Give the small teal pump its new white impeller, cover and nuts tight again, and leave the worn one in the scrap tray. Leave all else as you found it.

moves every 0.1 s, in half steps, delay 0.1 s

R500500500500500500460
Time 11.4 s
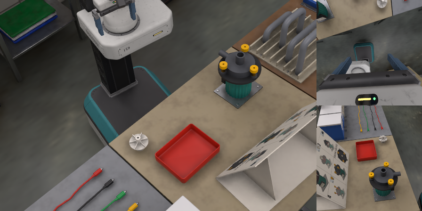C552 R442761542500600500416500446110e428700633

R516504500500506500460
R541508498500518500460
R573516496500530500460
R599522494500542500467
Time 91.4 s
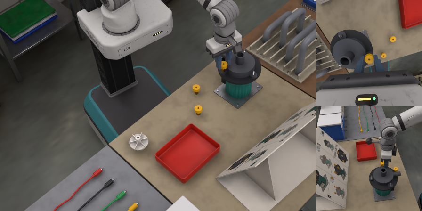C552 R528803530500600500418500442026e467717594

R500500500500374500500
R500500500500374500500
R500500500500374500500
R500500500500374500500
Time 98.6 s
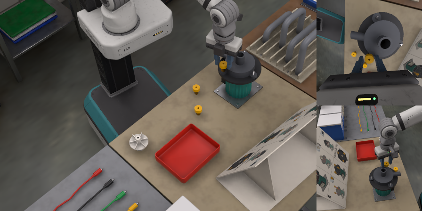C552 R529803530500600500580500440034e467717594

R500500500500624500500
R499498502500626500500
R500500500500626500500
R500500500500626500500
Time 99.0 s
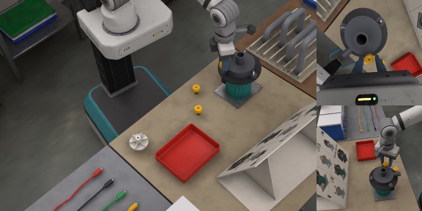C552 R528803530500600500503500400034e467717594

R500500500500624500500
R500500500500624500500
R500500500500626500500
R500500500500626500500
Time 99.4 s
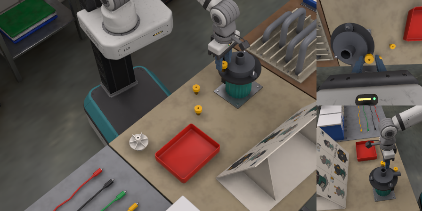C552 R529803530500600500424500435034e467717594

R499498502500626500500
R499498502500626500500
R500500500500624500500
R500500500498624499500
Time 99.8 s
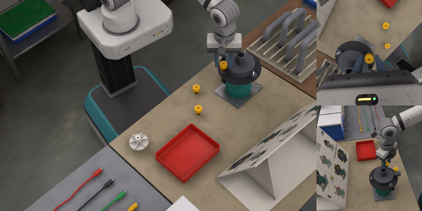C552 R528803530500600500402500520034e467717594

R500500500498626499500
R500498500500626500500
R500500500500626500500
R500500500500624500500
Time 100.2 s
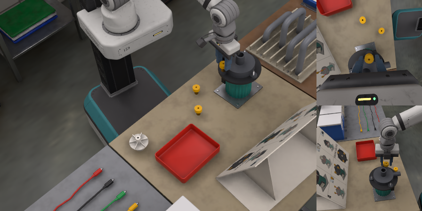C552 R529803530500600500454500589034e467717594

R499498502500614500481
R500498500500560500500
R500500500500496500500
R500500500500434500500
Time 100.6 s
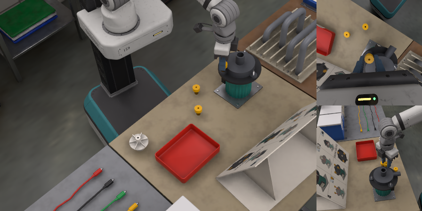C552 R528803530500600501524499597027e467717593

R500500500500394500500
R500500500500376500500
R500500500500374500500
R500500500500376500500
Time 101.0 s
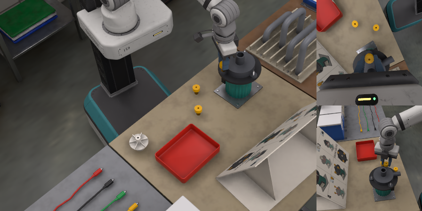C552 R528803530500600500462500592026e467717594

R500500500500376500500
R500500500500374500500
R500500500500374500500
R500500500500374500500
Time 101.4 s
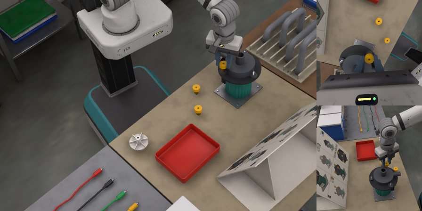C552 R529803530500600500404500528026e467717594

R500500500502374501500
R500500500502374501500
R500500500500376500500
R500500500500376500500
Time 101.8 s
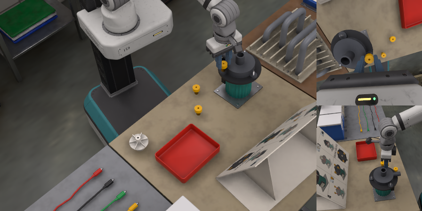C552 R529803530500600500418500442026e467717594

R500500500500374500500
R500500500500374500500
R500500500500374500500
R500500500500374500500
